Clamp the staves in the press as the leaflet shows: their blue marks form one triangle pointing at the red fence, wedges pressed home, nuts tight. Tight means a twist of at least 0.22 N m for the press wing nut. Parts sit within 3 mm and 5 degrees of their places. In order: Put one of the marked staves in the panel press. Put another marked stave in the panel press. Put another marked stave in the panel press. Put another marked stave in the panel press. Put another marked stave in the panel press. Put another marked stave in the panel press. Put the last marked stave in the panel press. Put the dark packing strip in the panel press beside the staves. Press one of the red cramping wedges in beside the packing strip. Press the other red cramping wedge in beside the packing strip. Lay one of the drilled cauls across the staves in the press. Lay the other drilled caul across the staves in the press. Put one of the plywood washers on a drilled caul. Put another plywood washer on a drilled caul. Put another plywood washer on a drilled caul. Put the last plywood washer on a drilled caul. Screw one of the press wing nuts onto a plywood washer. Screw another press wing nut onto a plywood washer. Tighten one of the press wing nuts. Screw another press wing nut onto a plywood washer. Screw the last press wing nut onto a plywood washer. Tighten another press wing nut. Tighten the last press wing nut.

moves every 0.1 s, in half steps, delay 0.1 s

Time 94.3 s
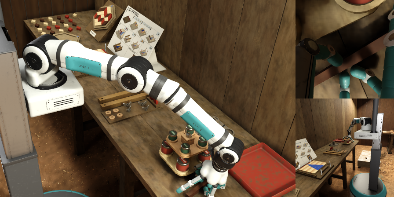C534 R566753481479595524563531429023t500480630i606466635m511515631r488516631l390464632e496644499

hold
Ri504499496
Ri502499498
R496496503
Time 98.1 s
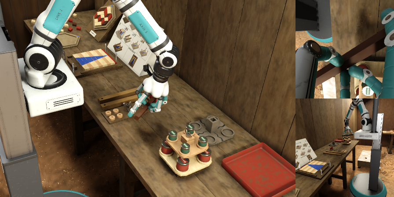C534 R508700537475596511587527460014t500484632i589471645m508512631r492512631l407469644e453566531

R429510616500476500500
R429512618502476498500
R429512618502474498500m501492496
R431512615502474500500
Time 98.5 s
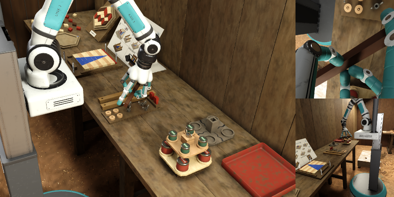C534 R492703562475597506594526476014t500484632i589471645m508512631r492512631l407469644e446564540

R431512617502476500500
R431514617502476500500t500508495r499493496
R431512617502476500500
R431512617502476500500
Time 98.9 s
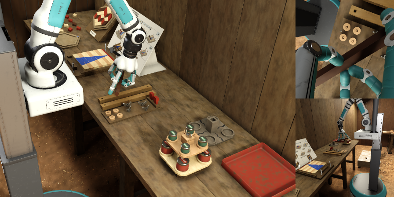C534 R475707590475597500597525497014t500484632i589471645m508512631r492512631l407469644e442565554

R431512617504476497500
R429512618504476499500t500508494m502492497r498493496
R429512618502476500500
R431512617502476500500
